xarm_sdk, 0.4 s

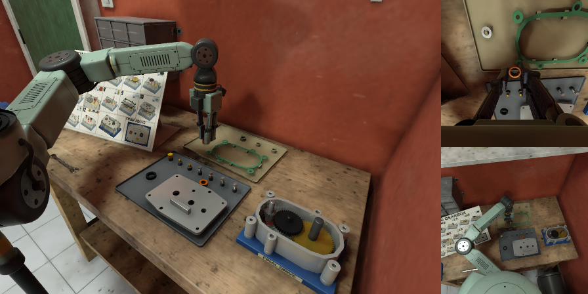R 665 198 77, 0 0 -100, 40 -92 0, 22. Base. Camera 410 -372 432, 40 74 -54, 89 -46 4
arm.set_servo_cartesian([665.1, 198.1, 76.7, 179.7, 0.0, 23.7])
arm.set_gripper_position(157)
base.move(0.0, 0.0, 0.0)

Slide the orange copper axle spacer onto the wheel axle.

arm.set_servo_cartesian([677.1, 91.4, 93.6, 179.5, 0.0, 10.9])
arm.set_gripper_position(95)
base.move(-0.1, 0.0, 0.0)
